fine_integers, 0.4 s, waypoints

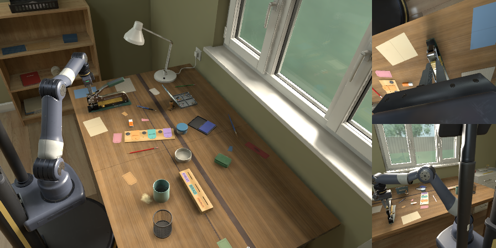R 454 407 897, 10 -3 -99, 21 98 -1, 12. Base. Camera -12 -1048 1929, 49 57 -66, 79 -61 5
45376,40710,89702,3150,30253,-328,1189,0,0,0

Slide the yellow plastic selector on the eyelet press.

43963,41099,89551,3149,30258,-315,746,-3,5,2
